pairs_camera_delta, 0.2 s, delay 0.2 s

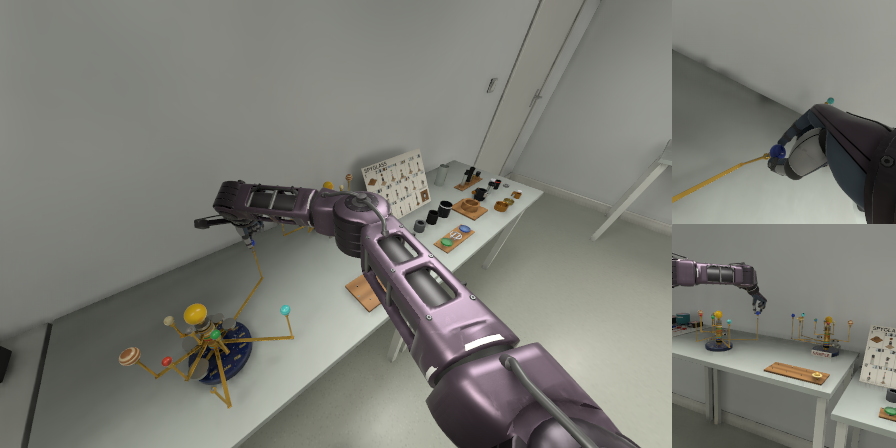R -237 46 631, 2 82 57, -27 -55 79, 10, tips 13 22 104, 13 52 105, 6 38 55, -8 34 50, -18 34 45. Base. Camera 640, 0 -78 -63

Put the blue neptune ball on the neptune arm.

position x=+1 y=+4 z=+3 rotation rx=+0.1 ry=-0.1 rz=+0.0 grip=-10 thumb thumb_x=+1 thumb_y=+8 thumb_z=-2 index index_x=+1 index_y=-7 index_z=-2 middle middle_x=+0 middle_y=+0 middle_z=+0 ring ring_x=+0 ring_y=+0 ring_z=+0 little little_x=+0 little_y=+0 little_z=+0 | base forward=+0 left=+0 turn_left=+0.0
